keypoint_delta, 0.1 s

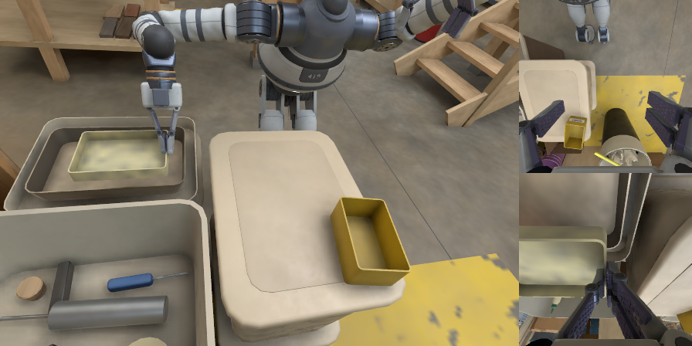R -168 470 496, 8 87 -48, 98 1 18, 2. L 385 185 626, 0 100 0, 98 0 18, 120. Camera 1251, 9 73 68, 99 -12 0

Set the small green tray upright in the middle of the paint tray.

R461519546503501504494501502 L500500500500499500500500500
